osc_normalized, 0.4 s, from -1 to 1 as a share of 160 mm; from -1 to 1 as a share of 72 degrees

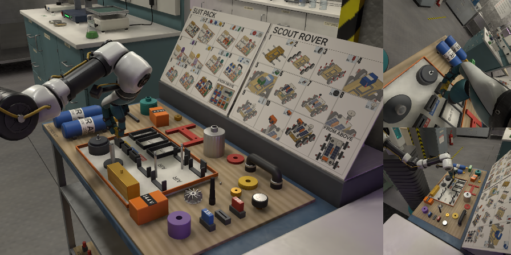R 558 -154 49, 8 -2 -100, 20 98 0, 18, tips 15 31 124, 23 60 125, 6 67 124, -10 43 56, -22 42 51. Base. Camera -161 -941 535, 73 54 -42, 59 -81 0

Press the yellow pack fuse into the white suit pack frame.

[-0.006, -0.002, -0.016, 0.000, 0.000, 0.000, 0.94, 0.000, 0.000, 0.000, 0.000, 0.000, 0.000, 0.000, 0.000, 0.000, 0.000, 0.000, 0.000, 0.000, 0.000, 0.000, 0.000, 0.000, 0.000]
